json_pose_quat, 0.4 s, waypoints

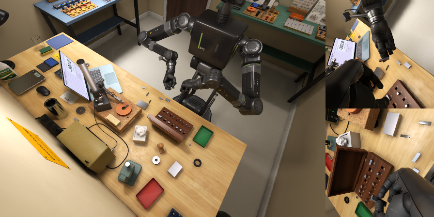R 363 -57 942, 44 88 -16, 43 -36 -82, 0, tips 17 36 106, 19 56 108, 7 44 66, -10 42 59, -22 41 54. L 394 53 998, 23 -4 -97, 17 99 0, 9, tips 15 -30 125, 15 -64 125, 6 -44 74, -9 -40 66, -21 -39 60. Base. Camera 943 254 1712, -45 -30 -84, -60 80 4
{"right": {"position": [0.363, -0.057, 0.942], "rotation": [0.562, -0.759, -0.046, -0.325], "gripper": 0.000, "thumb": [0.017, 0.036, 0.106], "index": [0.019, 0.056, 0.108], "middle": [0.007, 0.044, 0.066], "ring": [-0.010, 0.042, 0.059], "little": [-0.022, 0.041, 0.054]}, "left": {"position": [0.394, 0.053, 0.998], "rotation": [0.119, 0.086, 0.989, -0.010], "gripper": 0.009, "thumb": [0.015, -0.030, 0.125], "index": [0.015, -0.064, 0.125], "middle": [0.006, -0.044, 0.074], "ring": [-0.009, -0.040, 0.066], "little": [-0.021, -0.039, 0.060]}, "base": [0.000, 0.000, 0.000]}

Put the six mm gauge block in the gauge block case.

{"right": {"position": [0.362, -0.034, 0.945], "rotation": [0.562, -0.733, -0.131, -0.361], "thumb": [0.017, 0.039, 0.104], "index": [0.020, 0.052, 0.106], "middle": [0.006, 0.044, 0.066]}, "left": {"position": [0.394, 0.052, 0.998]}}
